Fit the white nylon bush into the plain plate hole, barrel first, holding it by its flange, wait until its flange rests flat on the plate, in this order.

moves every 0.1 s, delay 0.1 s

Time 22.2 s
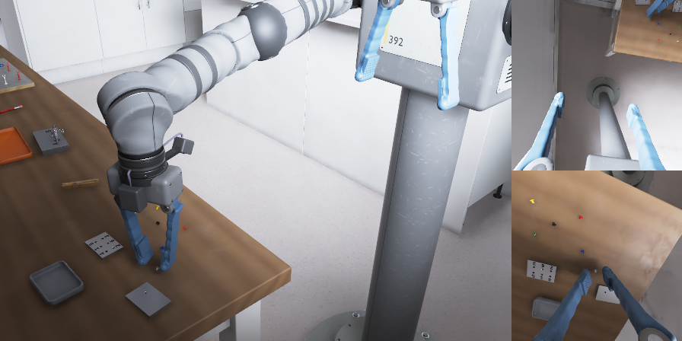C530 R460624395500600500594500465024e501551467 L551558408500600500439500579124e616511360

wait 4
R501504503500510500500
R502507505500518500500
R502510506500523500500
R502509504500520500500
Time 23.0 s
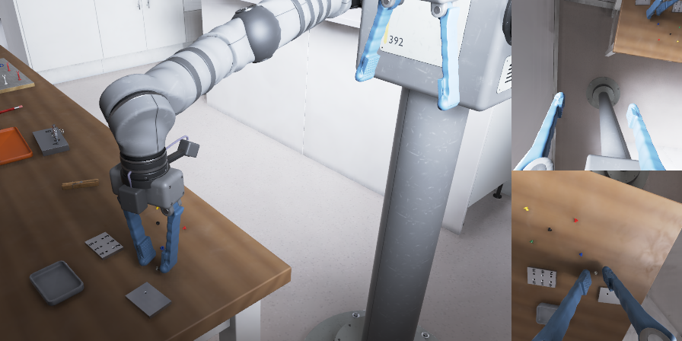C530 R460625396500600500589500455024e499553470 L551558408500600500438500579124e616511360

R501509502500514500500
R501509501
R500507501
R500505500
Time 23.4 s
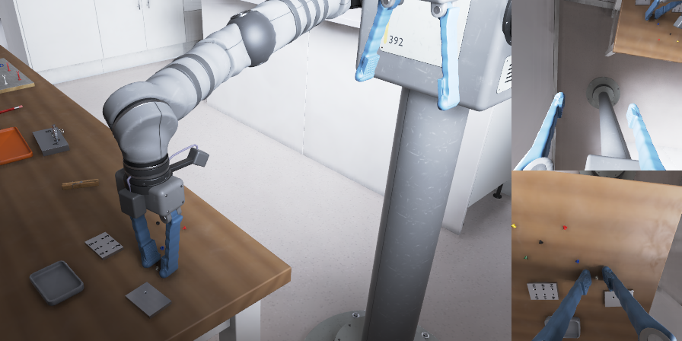C530 R460628397500600500581500441023e497556472 L551558408500600500438500579124e616511360

R500506500
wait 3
R500506500500500500490
R500506500500500500490
R500506500500500500490
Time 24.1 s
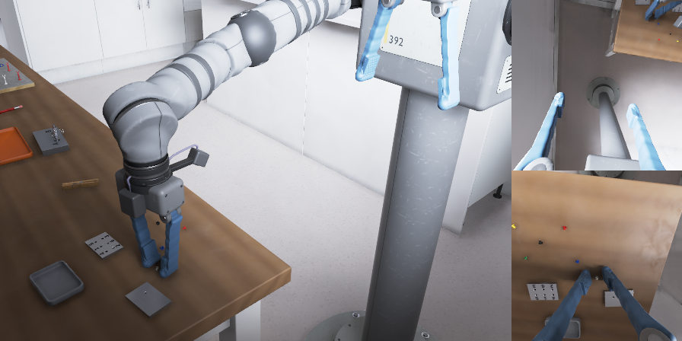C530 R460628397500600500581500441023e497556472 L551558408500600500438500579124e616511360

hold
R500505500500500500493
hold
hold
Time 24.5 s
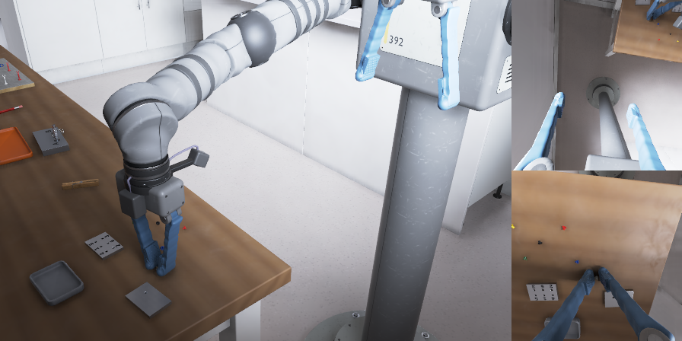C530 R460628397500600500581500441006e497556472 L551558408500600500438500579124e616511360

hold
hold
hold
R500502501500499500508
R499500500500499500518
